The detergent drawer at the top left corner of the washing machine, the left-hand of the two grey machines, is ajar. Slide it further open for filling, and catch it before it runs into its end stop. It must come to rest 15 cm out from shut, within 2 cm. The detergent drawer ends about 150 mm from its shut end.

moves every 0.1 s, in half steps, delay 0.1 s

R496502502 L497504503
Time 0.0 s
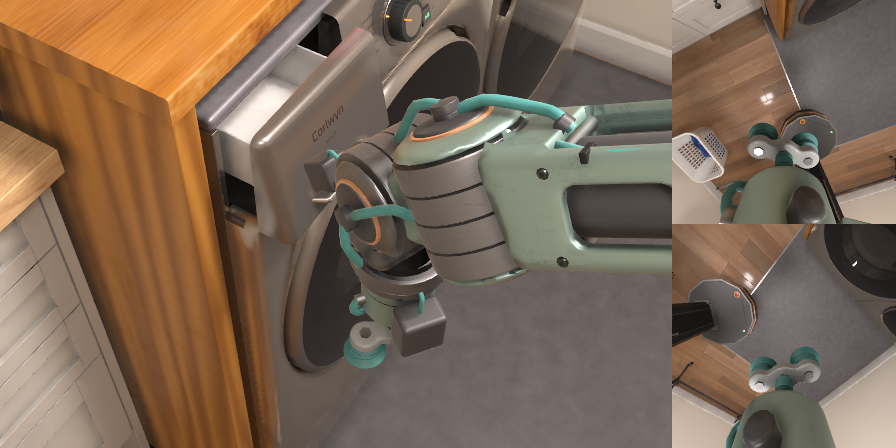C552 R605645389497600501458498591040e667576344 L508653338502600504594497535040e566561302

L495510509502504501500
R497504503 L489520519502508504500
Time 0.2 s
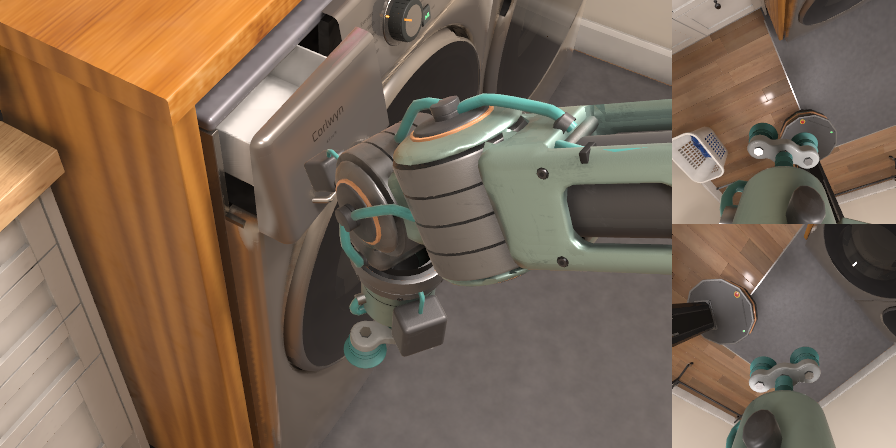C552 R605645389497600501458498591040e667576344 L508653339502600504594497535040e566561302

R497504503 L484534538505512509500
L481546557510516513500
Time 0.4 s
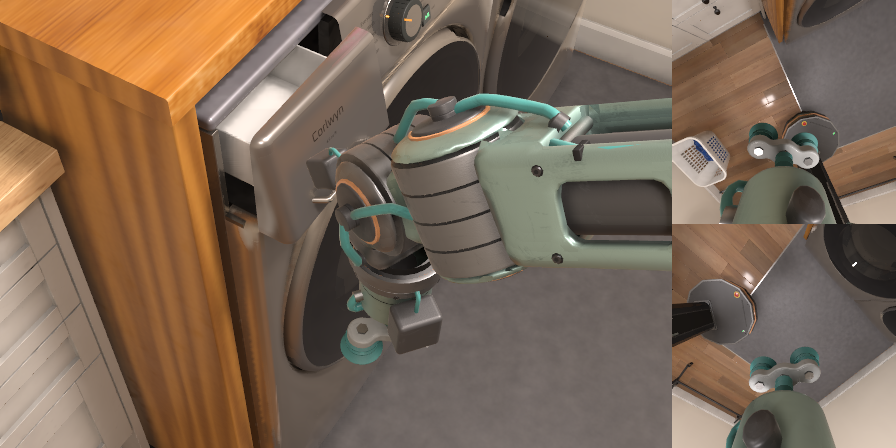C552 R606645389497600501458497591040e667576344 L507655341500600505595499531040e565562303

L484554575516514516500
L488558589522508518500
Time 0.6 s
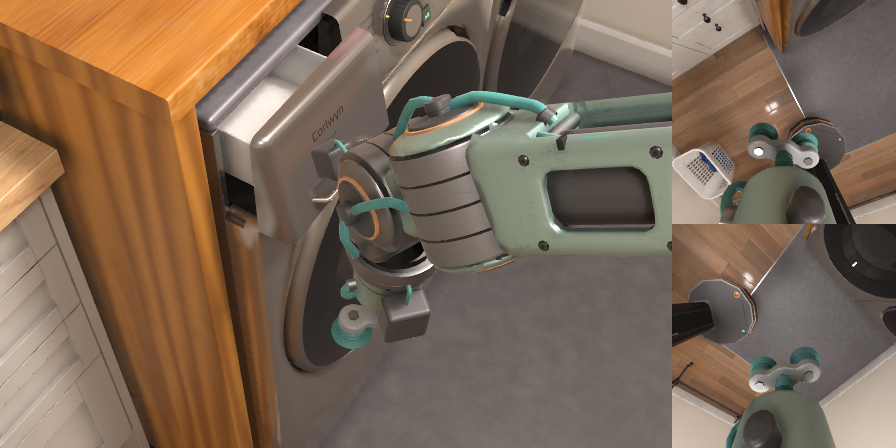C552 R605645389497600501458498591040e667576344 L506660347495599509597503526040e565564307

L495554597526502519500e505526544
L499548598530498520500e512526541
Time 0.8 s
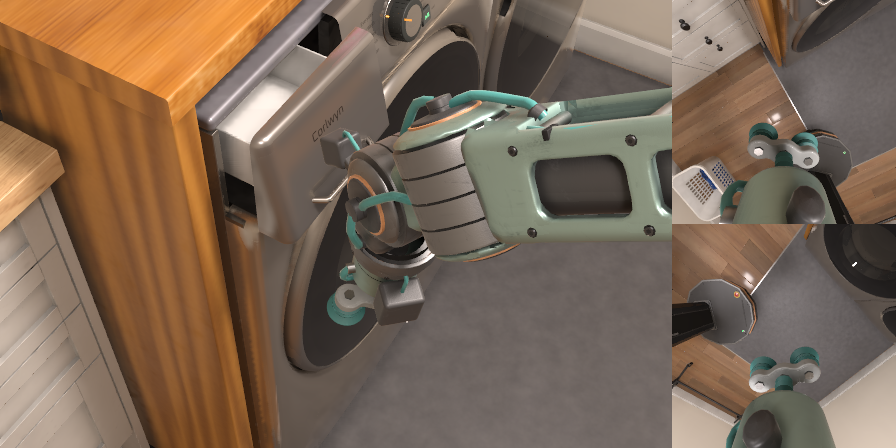C552 R605645389497600501458498591040e667576344 L505665357489598517597507524040e563567312

L503542596533494520500e516524537
L506540593534494518500e513522531
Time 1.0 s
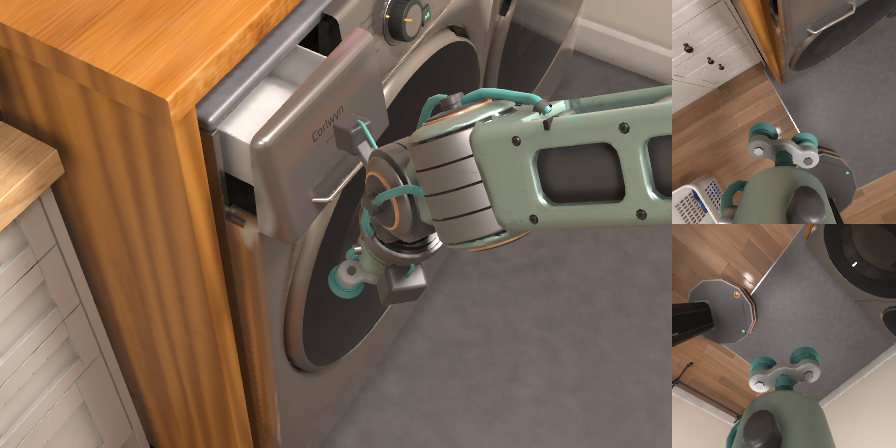C552 R605645389497600501458498591040e667576344 L505670366482595527596511527040e564570317

L507536589534492518500e501518521
L509534586534492518500e488514514
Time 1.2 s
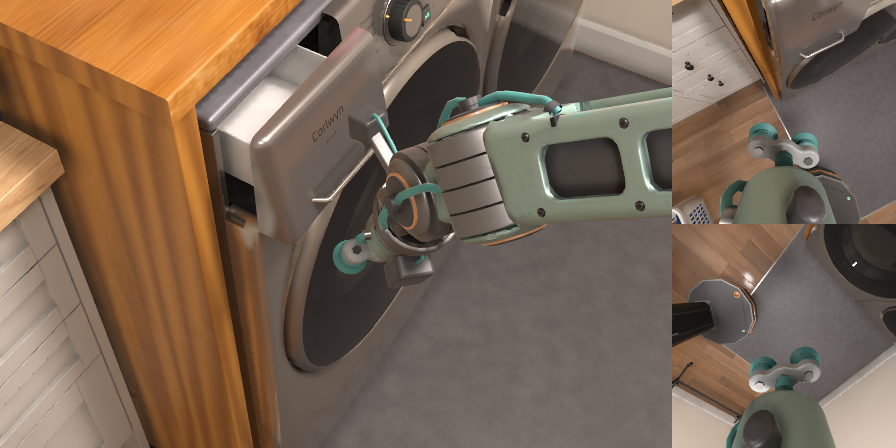C552 R606645389497600501458498591040e667576344 L506673376475589537594514530040e565574321

L509532583534490518500e466514503
L509530580534490518500e438516493
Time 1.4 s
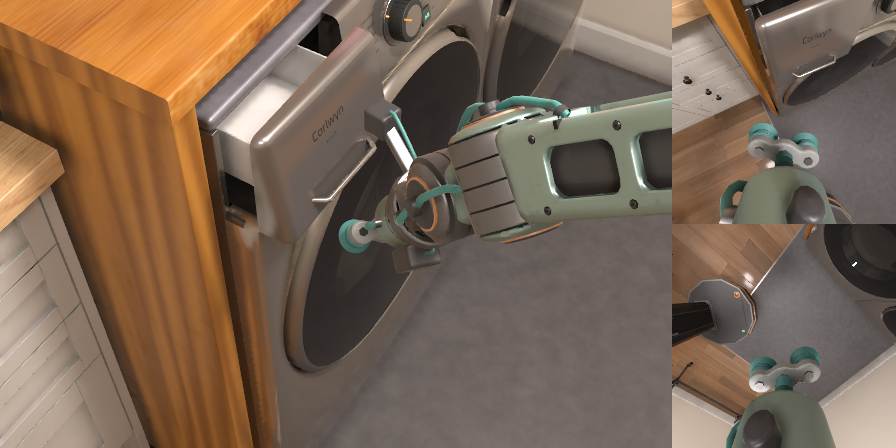C552 R605645389497600501458498591040e667576344 L507676384468583546592516535040e563576324

L510524576534488518500e418526489
L514522571534488515500e408538491
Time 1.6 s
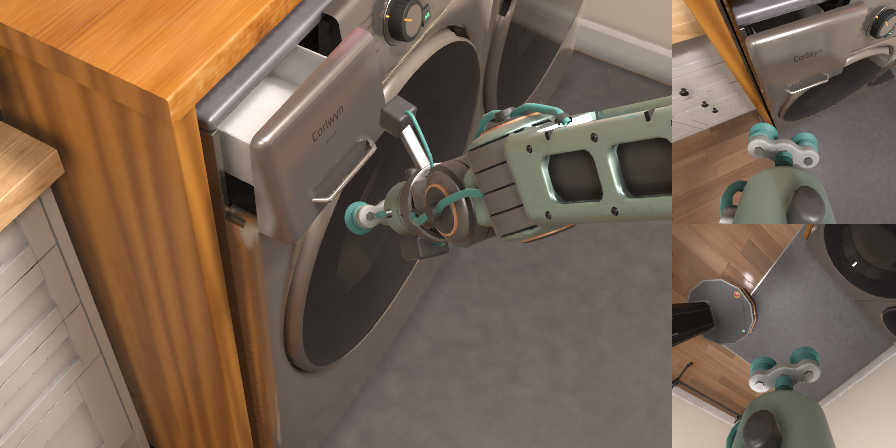C552 R606645389497600501458498591040e667576344 L508679392461574554590518541040e557579324

L515520567534486515500e406556497
L516518562533486514500e411574504
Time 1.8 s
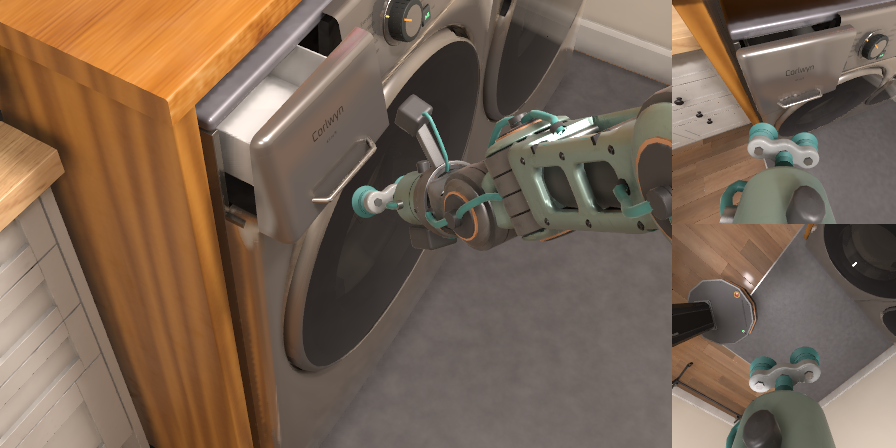C552 R605645389497600501458497591040e667576344 L510681399455565561587517547040e548583324

L518514559533484514500e417590509
L518512554533482514500e426604514
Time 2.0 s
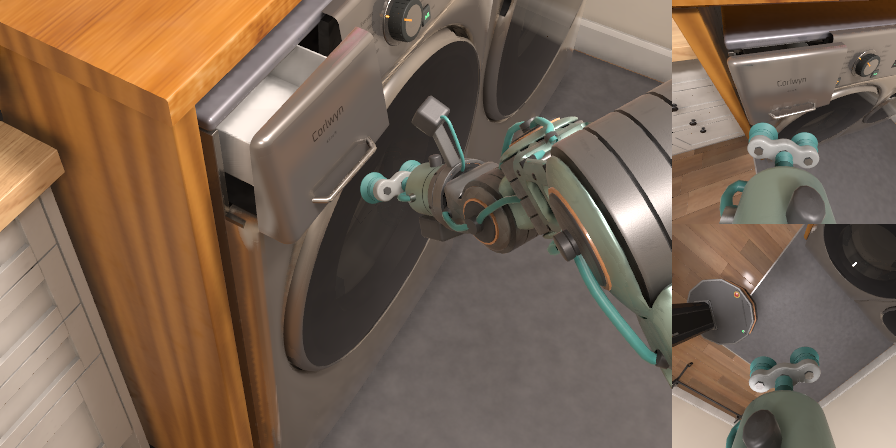C552 R605645389497600501458498591040e667576344 L511682405448556565583516553040e539591324

L516512550531480513500e438616519
L513512544529478511500e454624521
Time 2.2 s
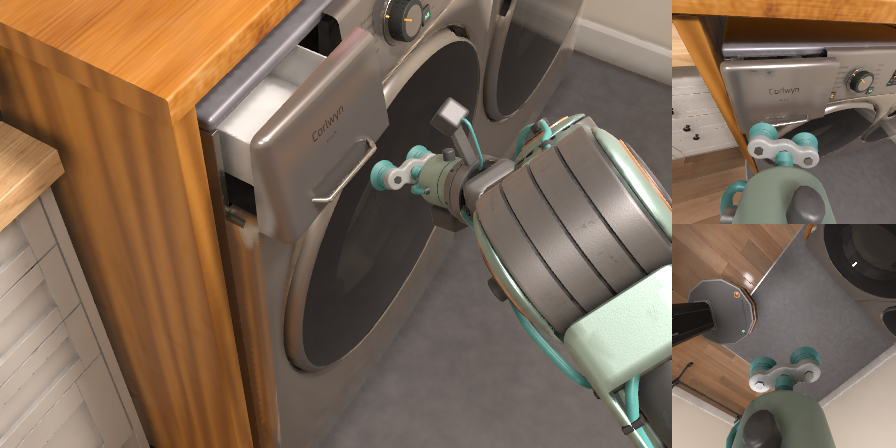C552 R605645389497600501458498591040e667576344 L513682410441545566578514561040e531602326

L506512539528474510500e471630523
L502512535526472509500e489626522
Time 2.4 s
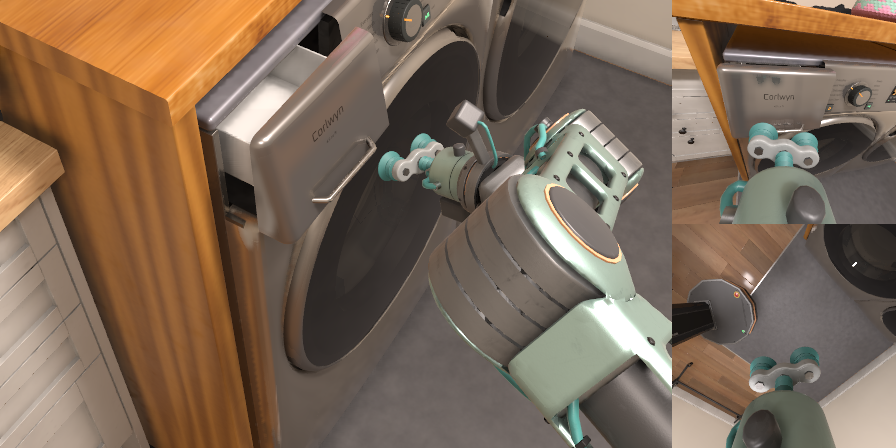C552 R605645389497600501458497591040e667576344 L514683414433537565572511568040e526615329

L498512527523472506500e502614523
L498512522519474503500e514592517
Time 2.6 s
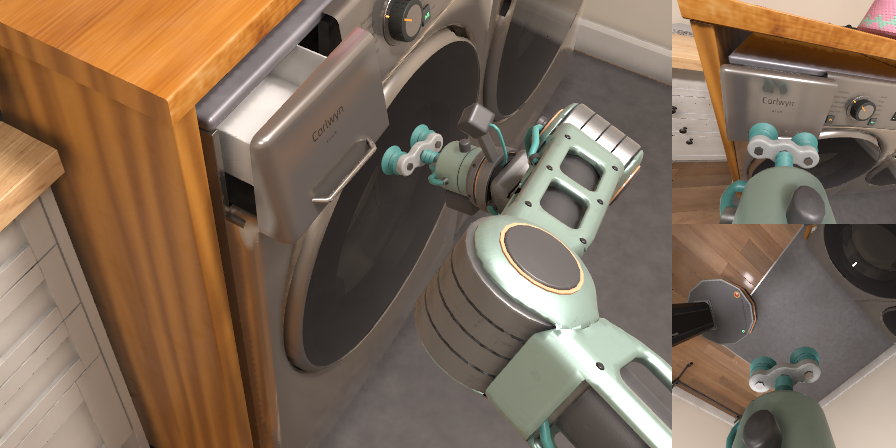C552 R605645389497600501458498591040e667576344 L514683417426529560564507576040e525628332

L497510516514480502500e513568513
L498508512512484502500e513548513
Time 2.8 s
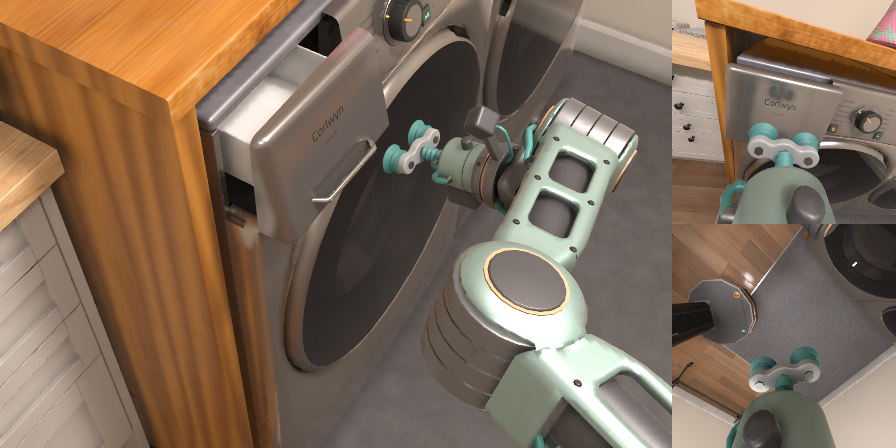C552 R605645389497600501458498591040e667576344 L514684419420525555557502582040e526638334

L498508506506490502500e511530506
hold
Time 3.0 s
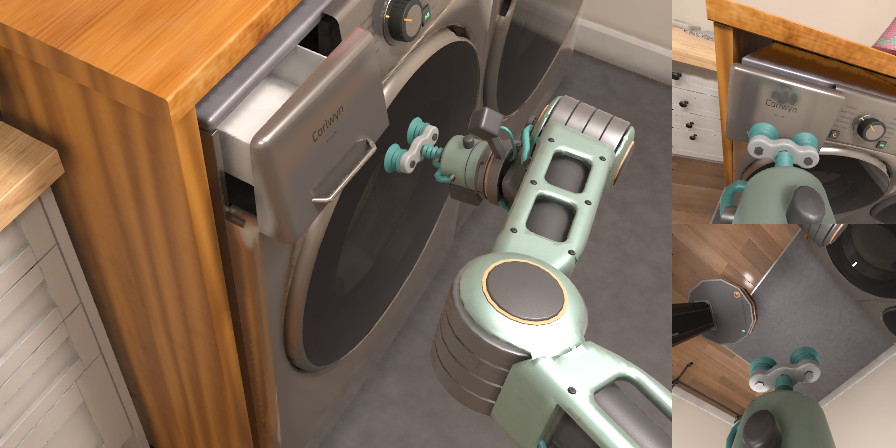C552 R605645389497600501458498591040e667576344 L513684419417523551553500585040e528643335

hold
hold
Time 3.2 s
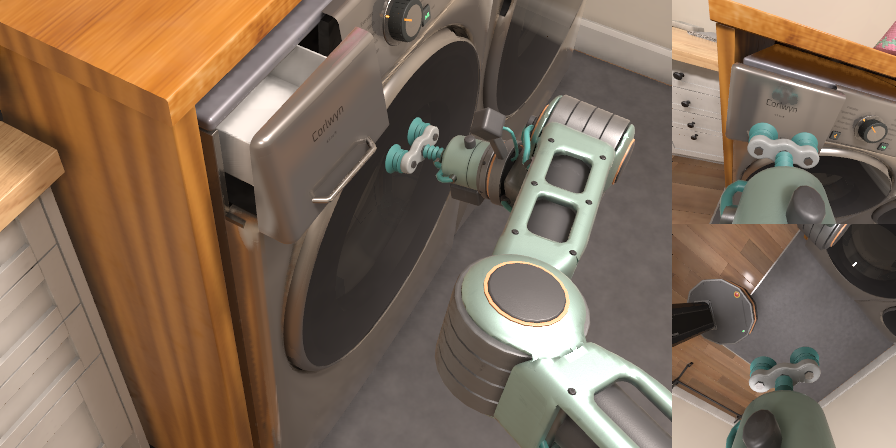C552 R605645389497600501458498591040e667576344 L514685419417522551552500585040e529645336

L497504503501500498500
hold
L488508508
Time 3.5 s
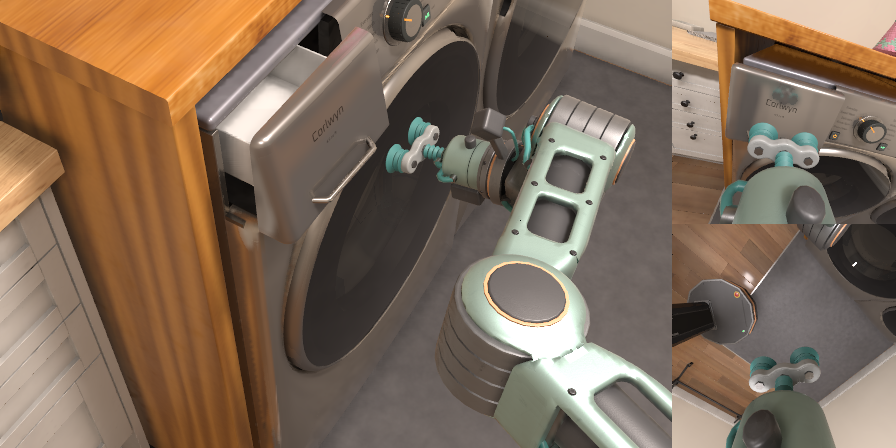C552 R605645389497600501458498591040e667576344 L514684419417522551552500585040e529645336

L473512517e487500487
L458518525e483500486
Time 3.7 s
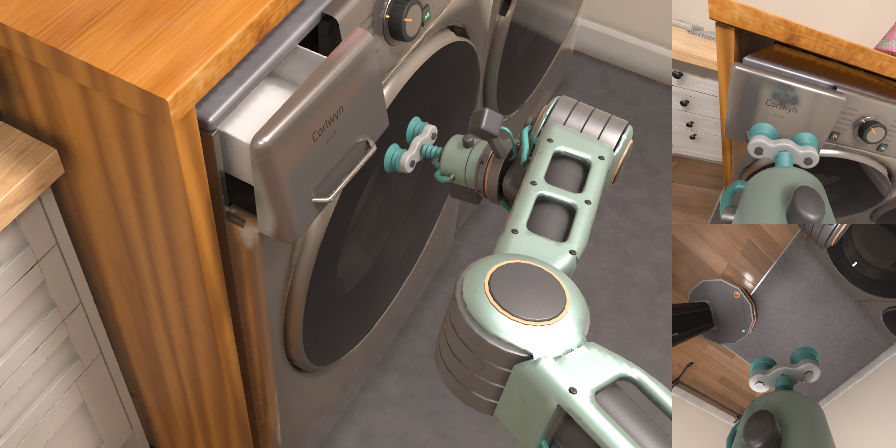C552 R606645389497600501458498591040e667576344 L513685420417522551552500585040e529644336

L447522529e483500486
L441522534500500500500e489500491
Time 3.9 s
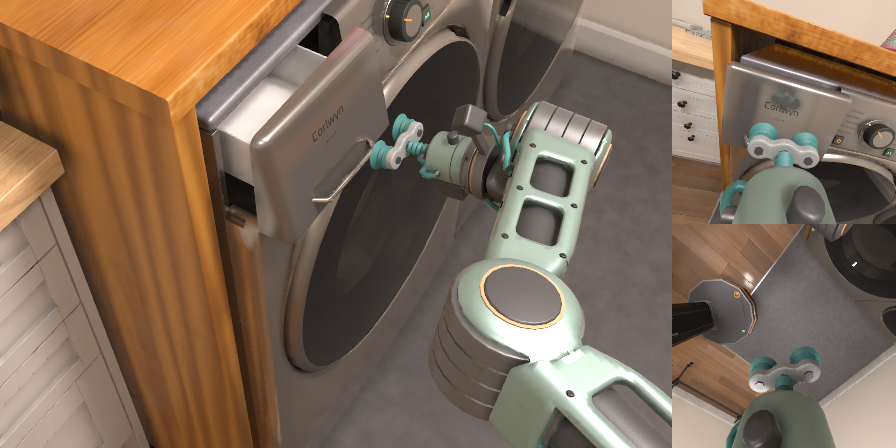C552 R605645389497600501458498591040e667576344 L508686423417522551552500586040e527644335

L438522534500500500460e497500495
L446520531
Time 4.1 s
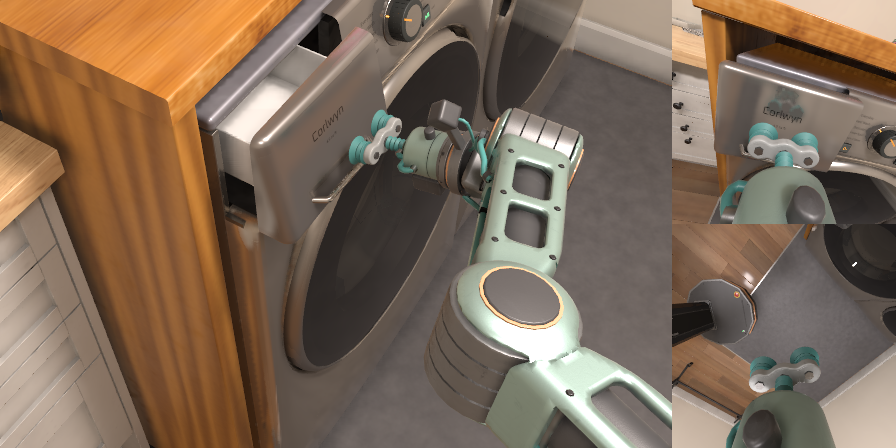C552 R605645389497600501458498591040e667576344 L502688426416522550551500586040e527645334

L457516524
L468514520
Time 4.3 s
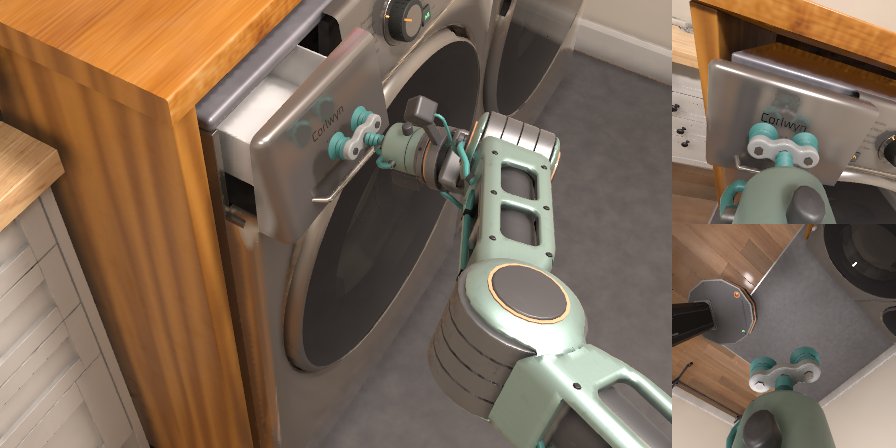C552 R605645389497600501458498591040e667576344 L497689429416522550551500586000e528645335

L476512516
L483510512
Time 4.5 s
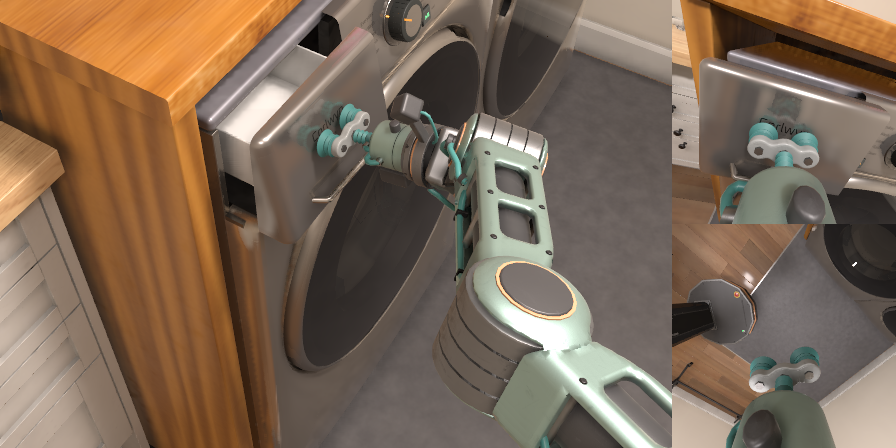C552 R605645389497600501458498591040e667576344 L494690430416522550551499586000e529645336

L487508510
L489508507
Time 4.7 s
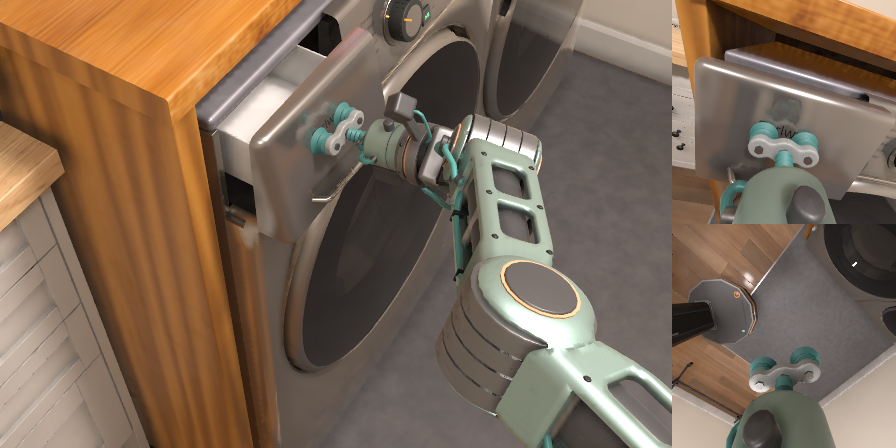C552 R606645389497600501458498591040e667576344 L493690431417522551552500586000e530646336

L492508506
hold
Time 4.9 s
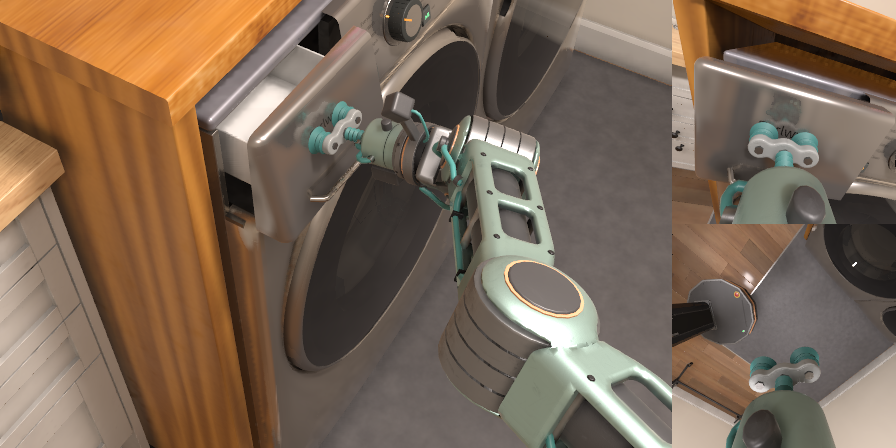C552 R606645389497600501458498591040e667576344 L492690431417521551552499586000e530646337

hold
L497508503
L504510498
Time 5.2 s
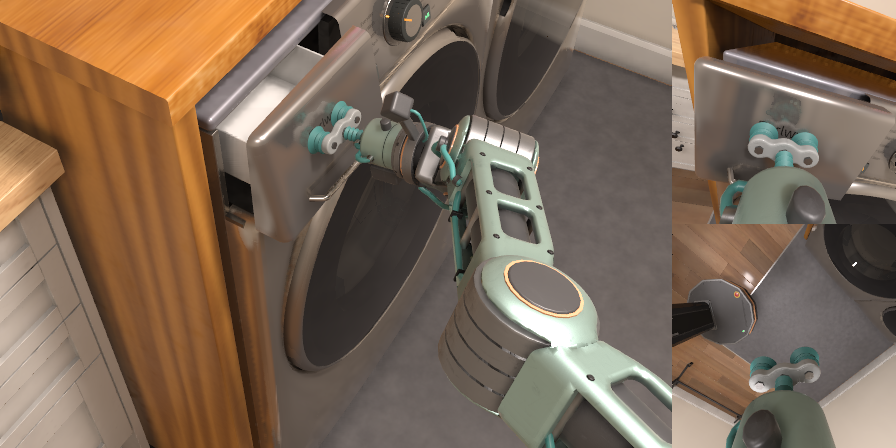C552 R606645389497600501458498591040e667576344 L492690431417521551552499586000e530646337

L515510492
L530510483
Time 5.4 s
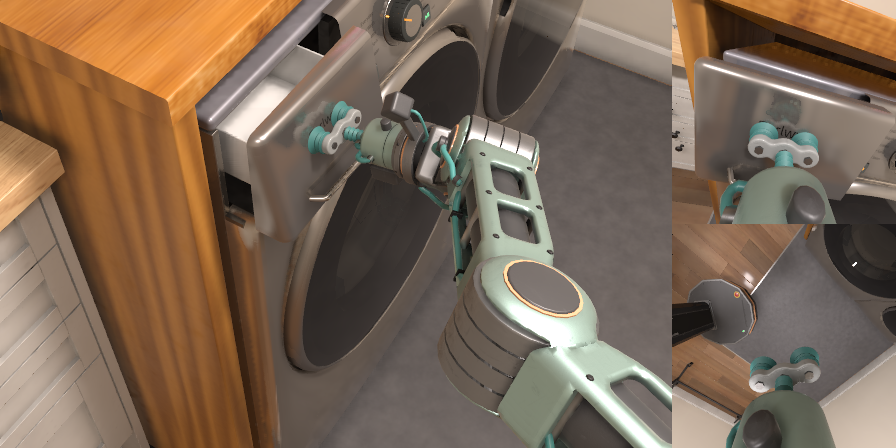C552 R606645389497600501458498591040e667576344 L492690431416521551552499586000e530646336

L540510476
L547510472e472514477
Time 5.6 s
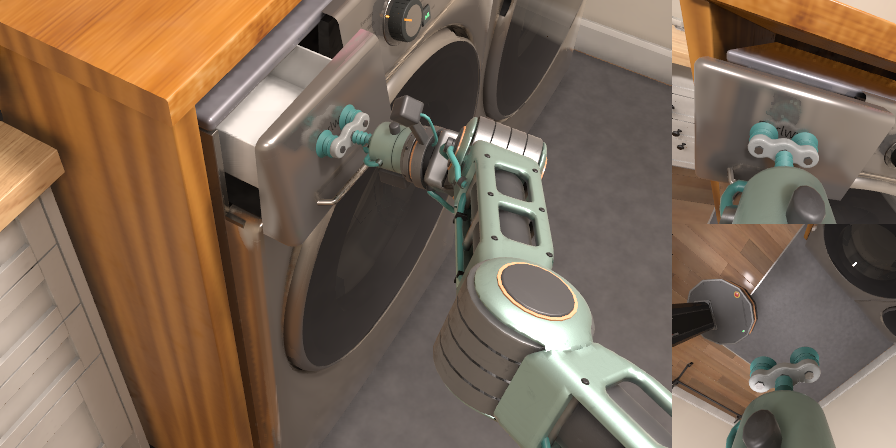C552 R606645389497600501458498591040e667576344 L496690429416521551552500586000e528646336

L551512470e471530473
L550512471e475540471
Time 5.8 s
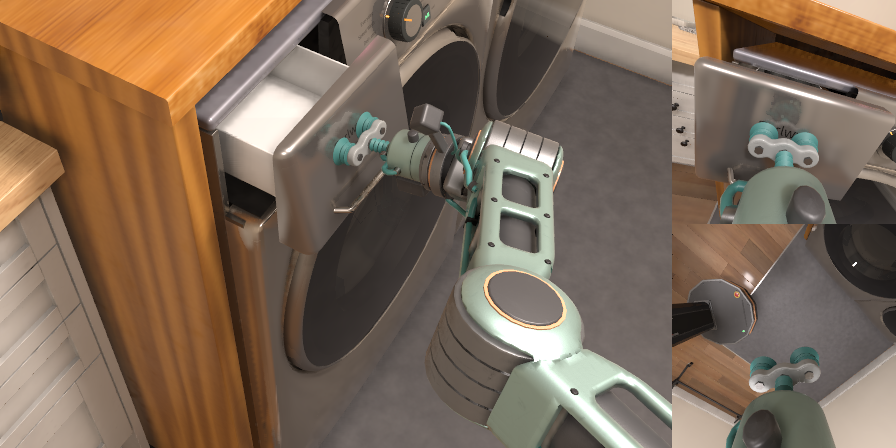C552 R606645389497600501458498591040e667576344 L501690426416521551552500586000e526647334

L546512473e484536479
L538510477e488532483
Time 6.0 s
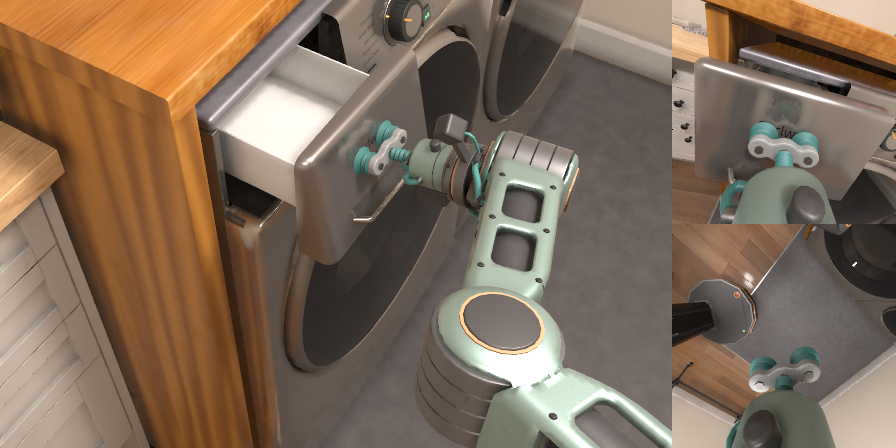C552 R606645388497600501458498591040e667576344 L506690423416521551552500586000e524650331

L530510483
L519510490498498499500
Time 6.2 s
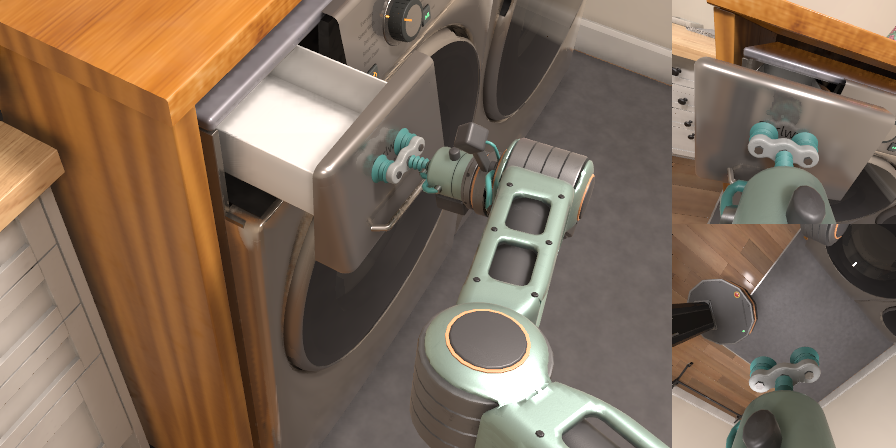C552 R606645389497600501458498591040e667576344 L511690420416521551552500586000e523653330

L511510493
L505510497
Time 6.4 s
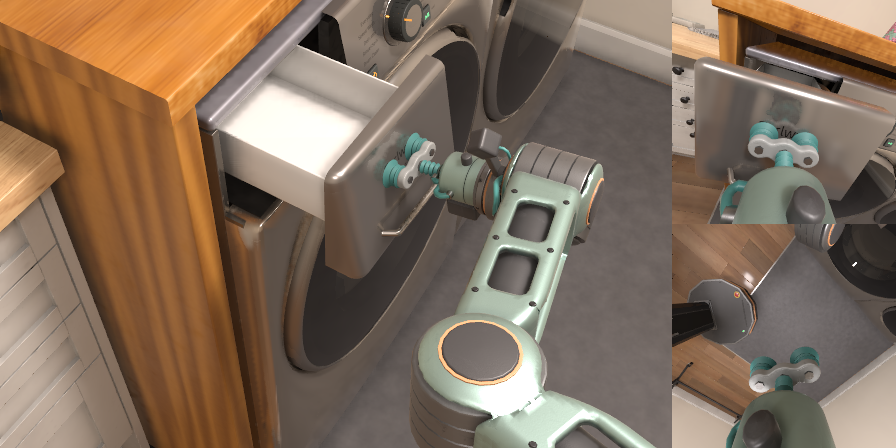C552 R606645389497600501458498591040e667576344 L514690419416521551552500586000e523655329

hold
hold
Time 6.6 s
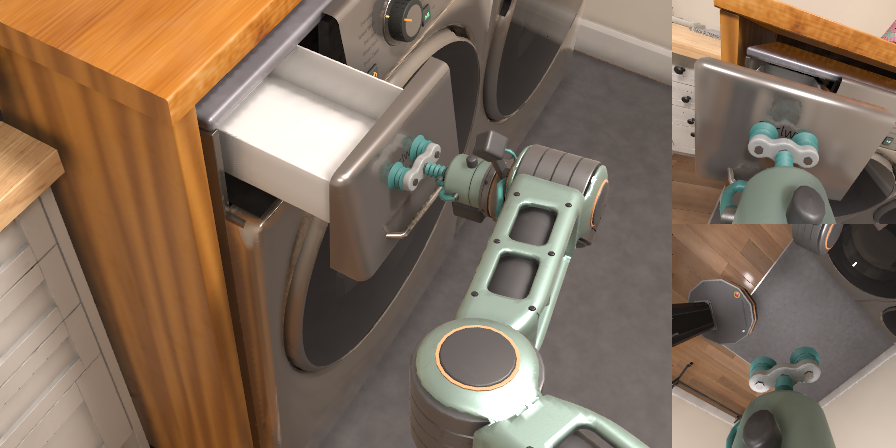C552 R606645389497600501458498591040e667576344 L515690418416521551552500586000e523656329

hold
L495510503498498499530
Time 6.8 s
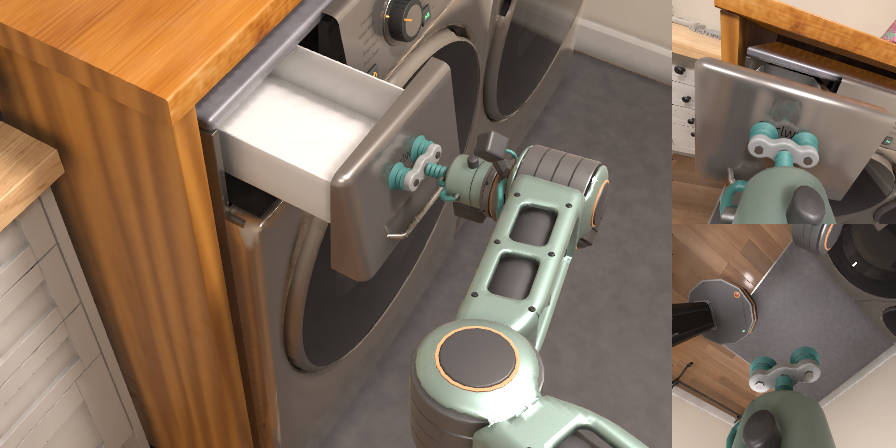C552 R606645389497600501458498591040e667576344 L515690418416521551552500586000e523656329

hold
hold
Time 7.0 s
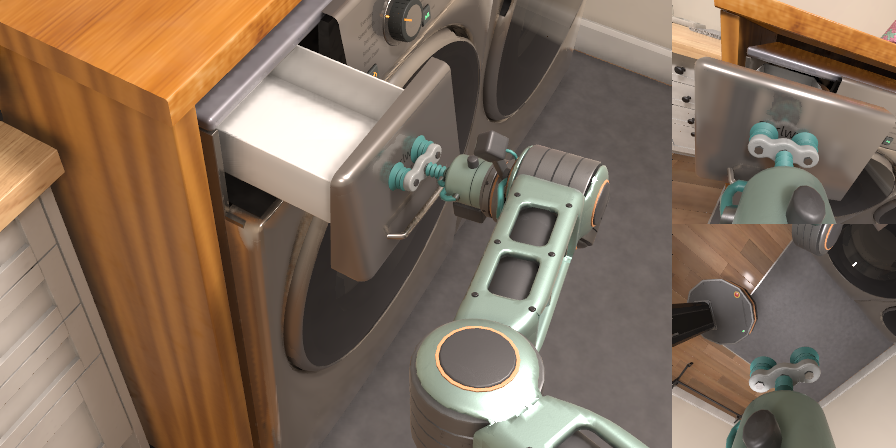C552 R606645389497600501458498591040e667576344 L515690418416521551552500586000e523656329

hold
L497506503
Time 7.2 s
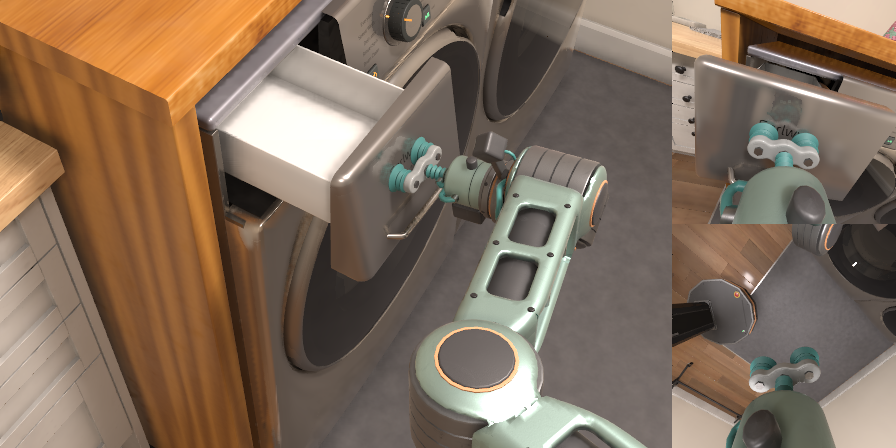C552 R605645389497600501458498591040e667576344 L514691418416522550551500586040e523657329

hold
L503504500500502500500
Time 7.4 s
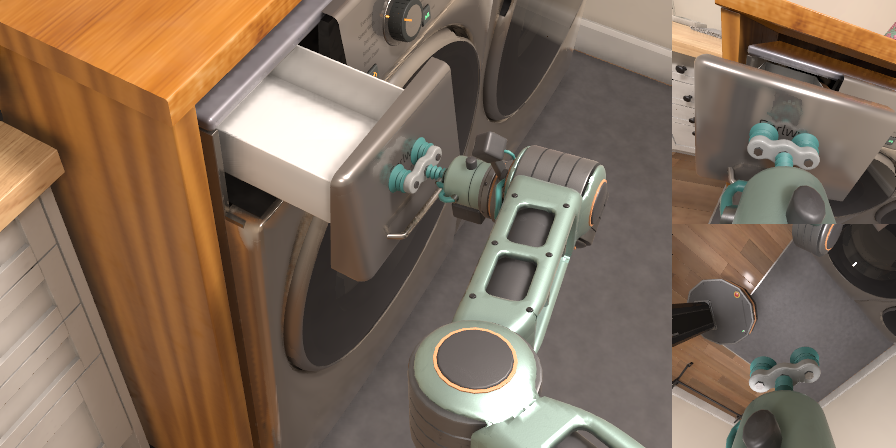C552 R605645389497600501458498591040e667576344 L514691418416522550551500586040e523657329

L511502493501506498500
L521498484501510496500
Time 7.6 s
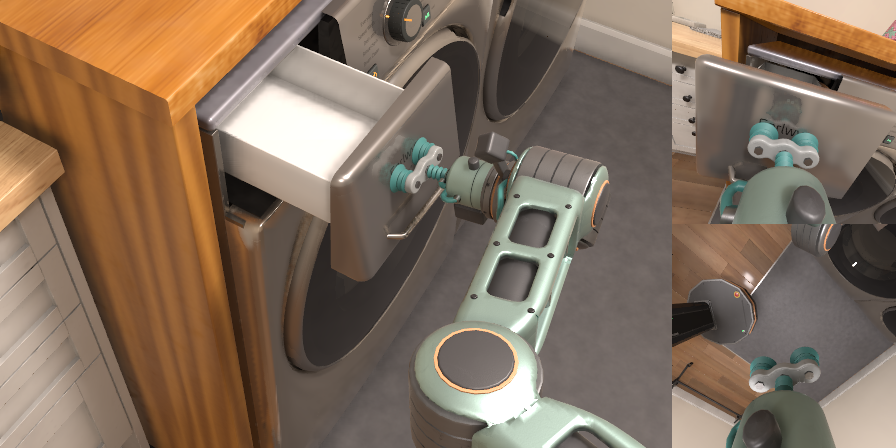C552 R606645389497600501458498591040e667576344 L515691417417522551552500585040e523657329

L532494474501514496500
L537490465503516497500
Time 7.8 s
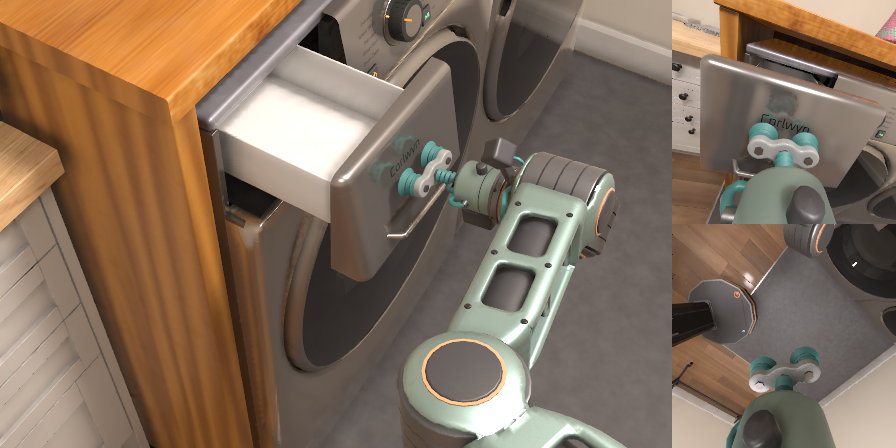C552 R605645389497600501458498591040e667576344 L518690415419523554555499583040e521658327

L539488457503518497500
L536486454503520497500
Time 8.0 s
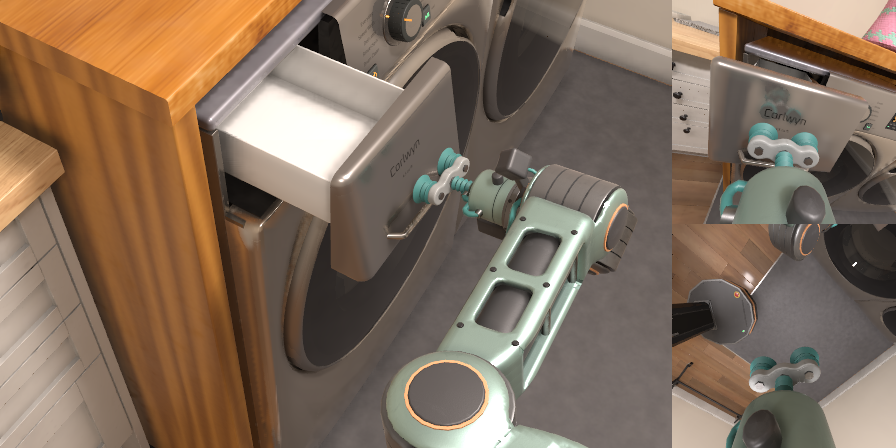C552 R605645389497600501458498591040e667576344 L523688411423523559560497580040e519660324

L529488456503518497500
L521492463503514497500
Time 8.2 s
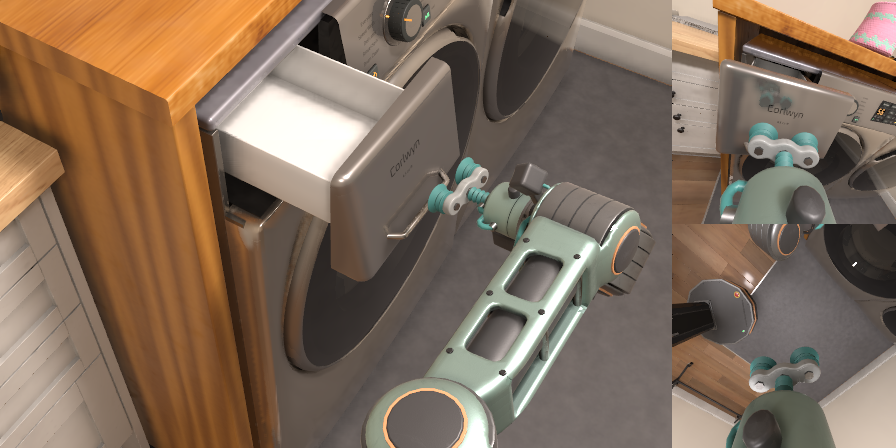C552 R605645389497600501458498591040e667576344 L527686406428523565566496575040e515662319

L515496473501510496500
L507498485501506498500
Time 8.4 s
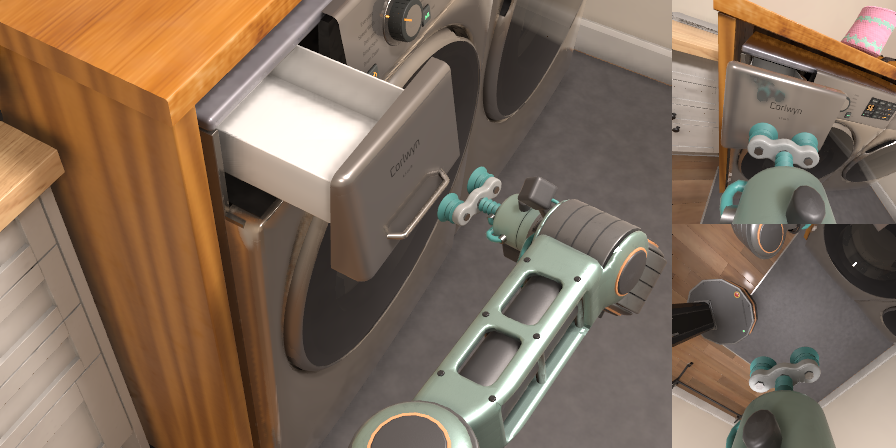C552 R605645389497600501458498591040e667576344 L529685402431524569569495572040e513663315

L501504496500502500500
hold
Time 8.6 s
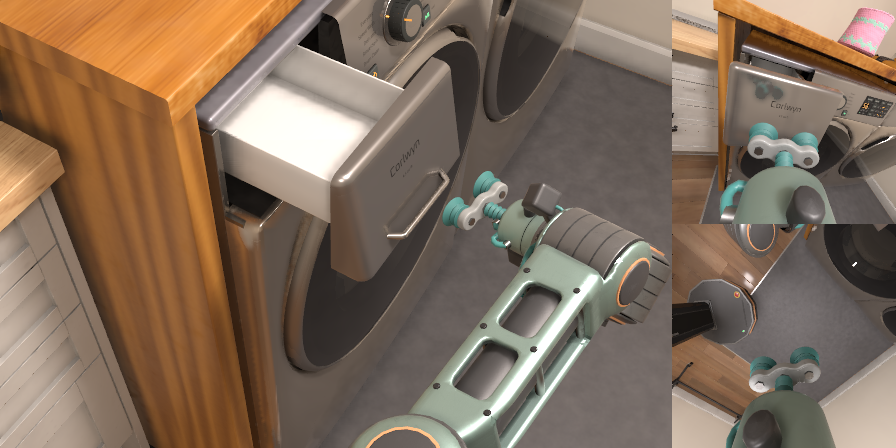C552 R605645389497600501458498591040e667576344 L530684400432524570571494571040e512664313

L496506505
hold
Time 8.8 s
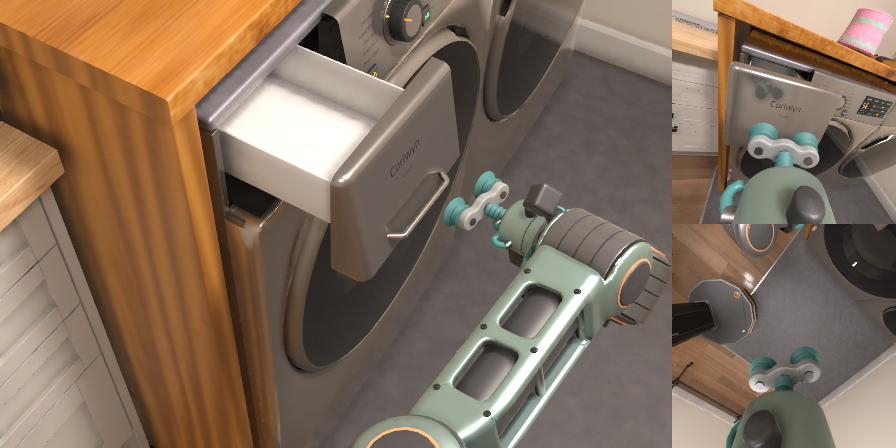C552 R605645389497600501458498591040e667576344 L530685401432524570571494571040e511664313

hold
hold
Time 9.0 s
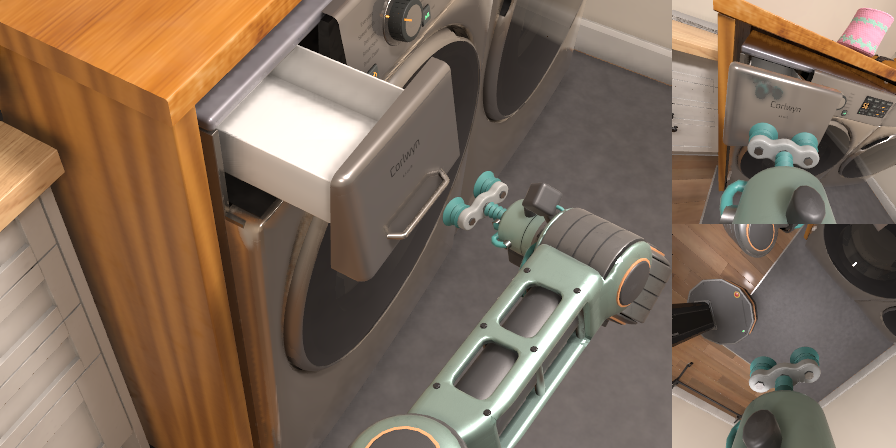C552 R605645389497600501458498591040e667576344 L530685401432524570571494571040e511664313

hold
hold
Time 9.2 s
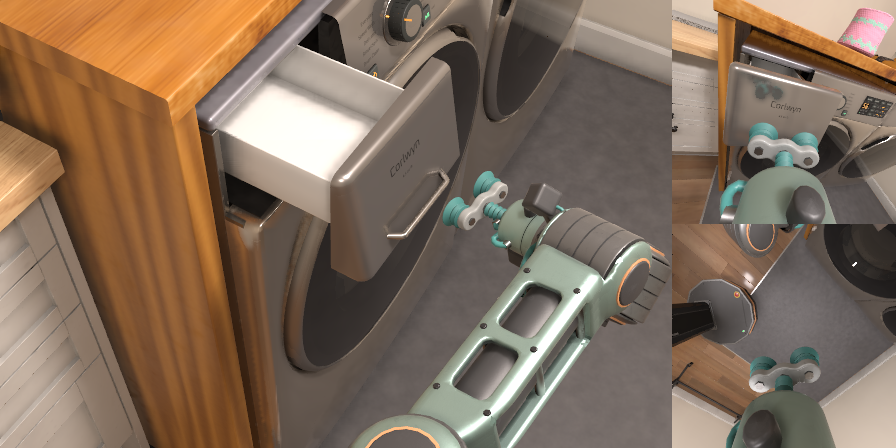C552 R605645389497600501458498591040e667576344 L530685401432524570571494571040e511664313

hold
hold
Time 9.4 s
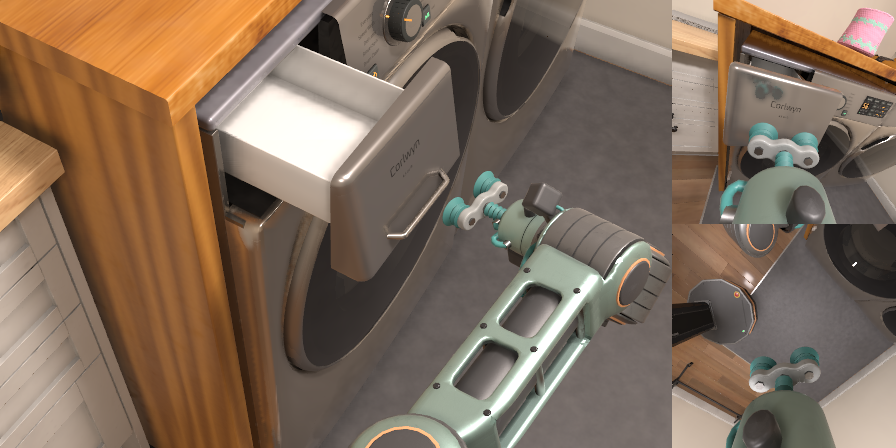C552 R605645389497600501458498591040e667576344 L530685401432524570571494571040e511664313

hold
hold
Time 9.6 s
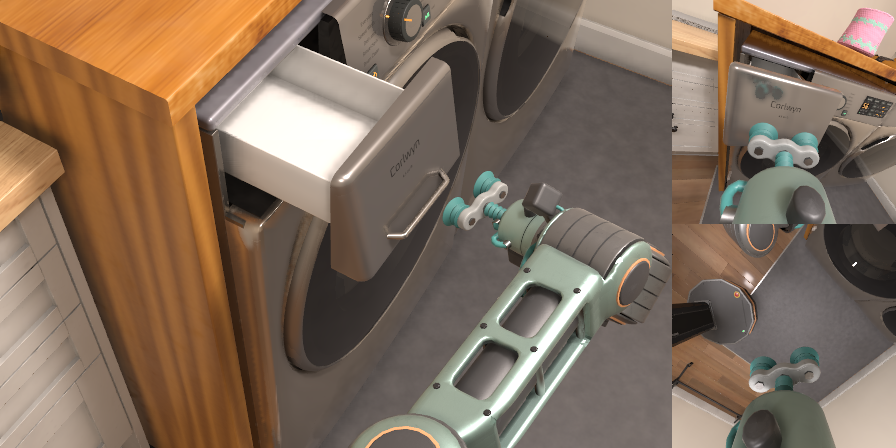C552 R605645389497600501458498591040e667576344 L530685401432524570571494571040e511664313

done
